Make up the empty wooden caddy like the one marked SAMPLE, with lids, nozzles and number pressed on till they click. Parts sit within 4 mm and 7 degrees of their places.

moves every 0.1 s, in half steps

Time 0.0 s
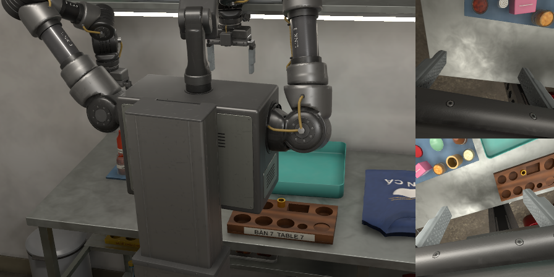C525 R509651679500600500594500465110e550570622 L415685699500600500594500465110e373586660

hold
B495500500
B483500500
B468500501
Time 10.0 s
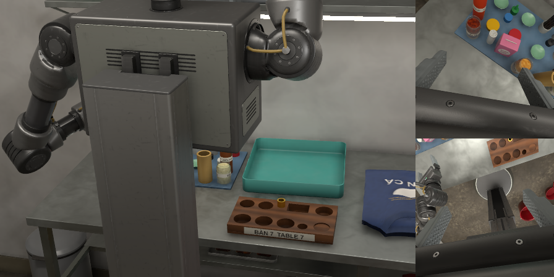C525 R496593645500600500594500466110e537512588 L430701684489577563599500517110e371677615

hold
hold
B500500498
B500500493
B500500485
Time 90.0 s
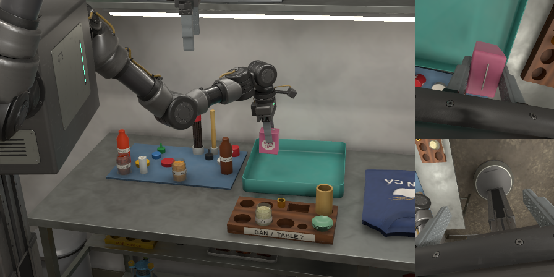C525 R487593560500600500493500400110e444512505 L539714691512599498477500403040e468669651

L539526388498504498500
L541528387
L537532388500502498500
L537534388
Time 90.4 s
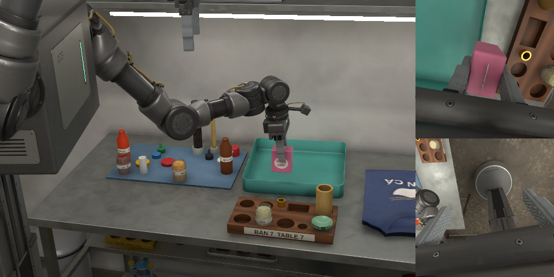C525 R487593560500600500493500400110e444512505 L547720669513599497475500403040e469672640

L534536392500502498500
L532536399
L526532414
L520528429
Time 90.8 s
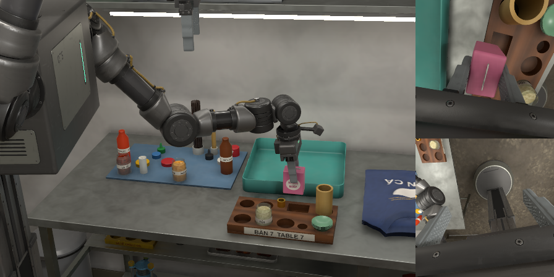C525 R487593560500600500493500400110e444512505 L553727649513599497475500403040e470672632

L512528454
L507528475
L503518492
L502506498
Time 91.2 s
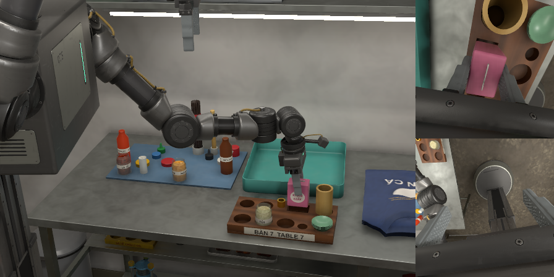C525 R487593560500600500493500400110e444512504 L555732642513599497475500403040e471671630

hold
hold
hold
L498508500
L498516500
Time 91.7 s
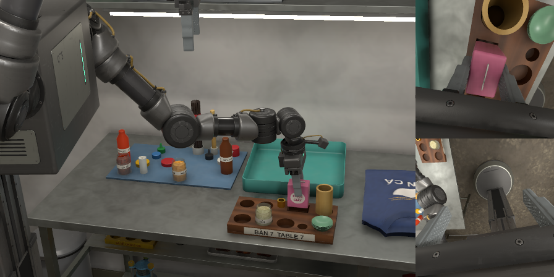C525 R487593560500600500493500400110e444512504 L555734642513599497475500403040e471671630

L498520500
L500516500
L500516500
L500516500
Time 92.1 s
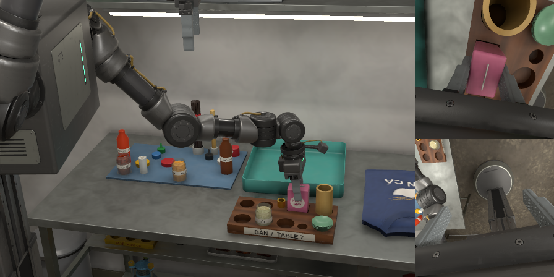C525 R487593560500600500493500400110e444512504 L555737642513599497475500403040e472671630

L498520498
L498522500
L498520500
L500512500
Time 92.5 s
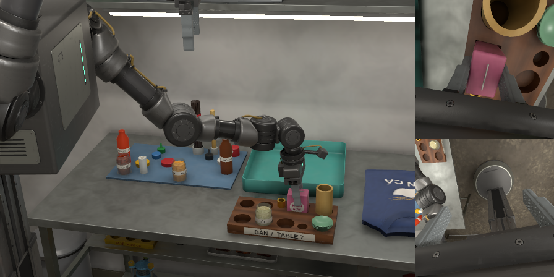C525 R487593560500600500493500400110e444512504 L555741642513599496475500403040e472670631

hold
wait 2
L500500500500500500510
hold
hold
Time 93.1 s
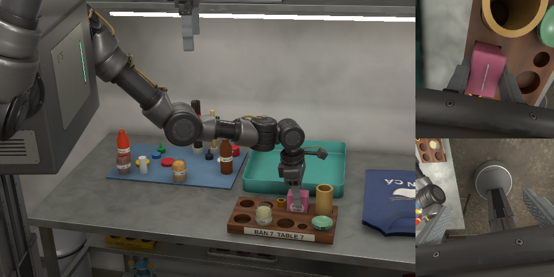C525 R487593560500600500493500400110e444512505 L555741642513599496475500403044e473670631

hold
hold
hold
L500490500
L500472500
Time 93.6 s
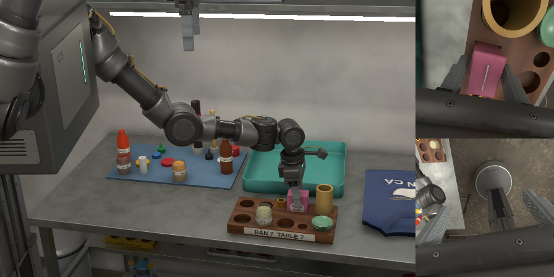C525 R487593560500600500493500400110e444513504 L555741642513599497475500403050e473670631

L498456500
L498448500
L492452503500496498508
L479460511497490494500
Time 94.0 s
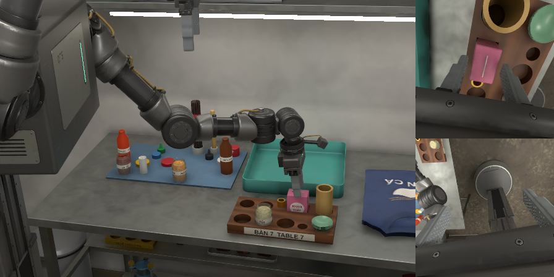C525 R487593560500600500493500400110e444512504 L554732643514599497475500403050e470672630

L457470524497480492500
L436474537499472494500
L421478545499466494500
L412484552499462496500
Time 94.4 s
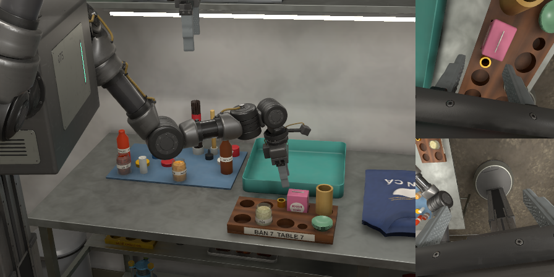C525 R487593560500600500493500400110e444513504 L543726649519598498492500400058e458680629

L411490555499460496500
L415494554502460498500
L421500555502458498500
L425502555500458498500
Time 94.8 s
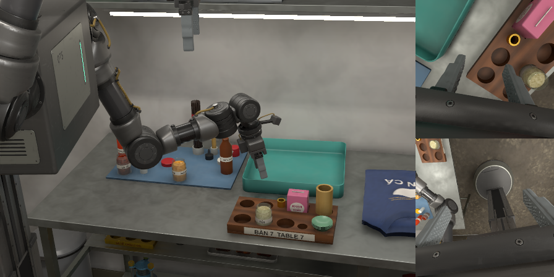C525 R487593560500600500493500400110e444513504 L527725660522598504520500402058e443687631

L427506554500458498500
L427506554500460500500
L429508554502460500500
L429510554502458500500
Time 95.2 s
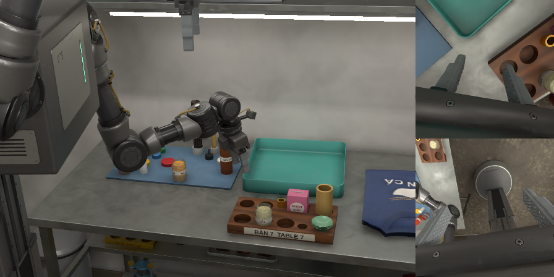C525 R487593560500600500493500400110e444513504 L512726671521597510546499411058e432689634

L429512554502458500500
L431510554500460500500
L429508554500460500500
L425508555502460500500
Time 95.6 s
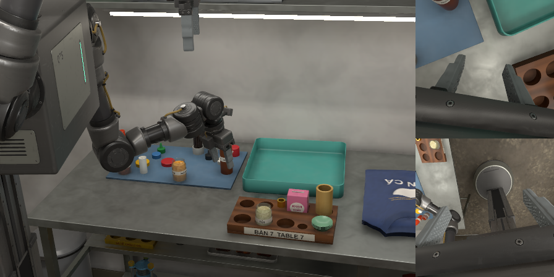C525 R487593560500600500493500400110e444513504 L498728682517597516570499428058e422691637

L421506555502460500500
L417504556502458500500
L413502556502458500500
L409500557502460500500
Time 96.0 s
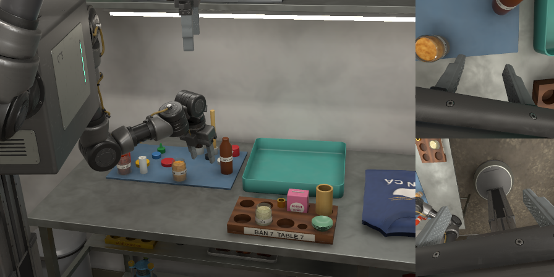C525 R487593560500600500493500400110e444513504 L482729693512597521587500451058e412691640

L413502554500464500500
L420504547500468500500
L436510537502474500500
L453516525502480502500
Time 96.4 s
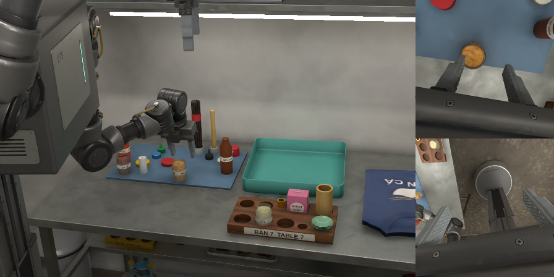C525 R487593560500600500493500400110e444513504 L466730703508597524596499471058e406691639

L474516514502488502500
L487510508
hold
L500500500
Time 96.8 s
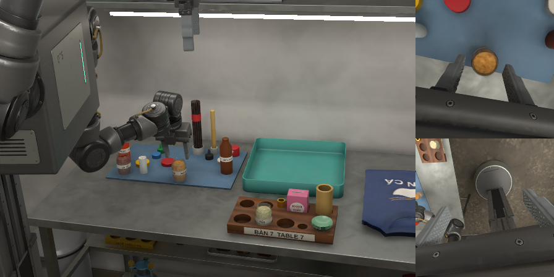C525 R487593560500600500493500400110e444512504 L462732705506597525597500476058e405691638

hold
hold
hold
L502508500
L504518499
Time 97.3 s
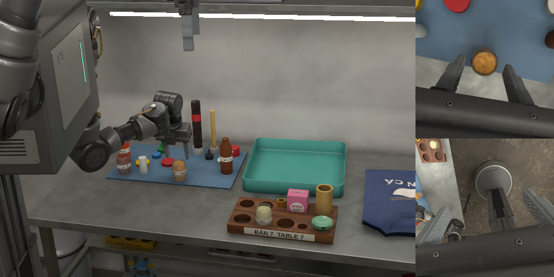C525 R487593560500600500493500400110e444512505 L463732705506597525597500476058e405691638

L504532499
L502542500
L500546500
L500542500
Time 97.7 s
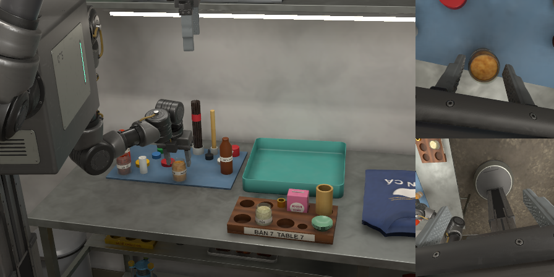C525 R487593560500600500493500400110e444512504 L463740705506597525597500476058e409691634

L500530500
L500518500
hold
hold
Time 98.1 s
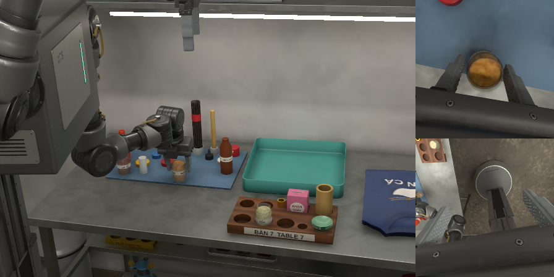C525 R487593560500600500493500400110e444512504 L463744705506597525597500476058e411692632

hold
L500500500500500500487
hold
hold
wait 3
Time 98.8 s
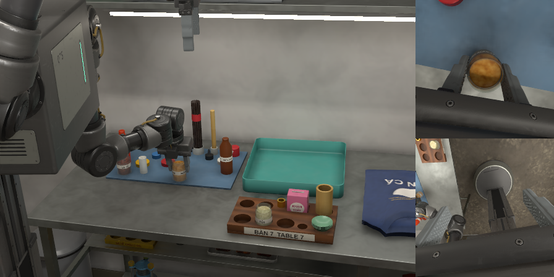C525 R487593560500600500493500400110e444512504 L463744705506597525597500476047e411692632

L505486495500502500497
L513472488500504500500
L527464476500510498500
L541466462500514500497
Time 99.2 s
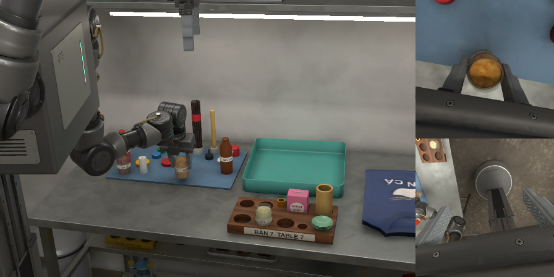C525 R487593560500600500493500400110e444513504 L467739702508597525596500472047e409692634

L561466445502520500500
L574466435502524500500
L581468426500530498500
L586468420500534500500
